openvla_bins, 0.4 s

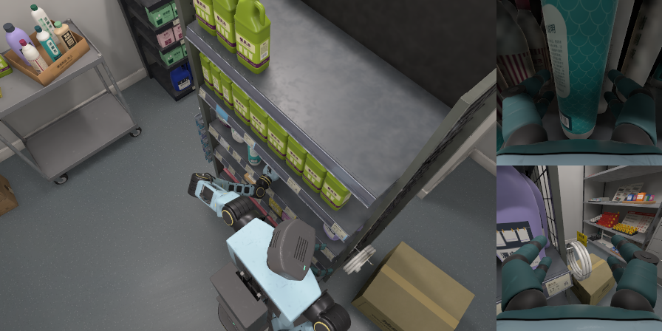R 327 394 1537, 99 -14 4, 14 86 -48, 90, tips 19 -53 131, 19 53 131, -19 53 131, -19 -53 131. L 172 -35 1788, 61 -71 36, 79 52 -31, 80, tips 19 48 131, 19 -48 131, -19 -48 131, -19 48 131. Base. Camera 1655, -3 -48 -88

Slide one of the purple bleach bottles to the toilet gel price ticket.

128 128 128 128 128 128 204 128 128 128 128 128 128 128 128 128 128 128 128 125 165 108 128 128 128 155 128 124 128 128 133 128 128 133 128 128 122 129 128 128 128
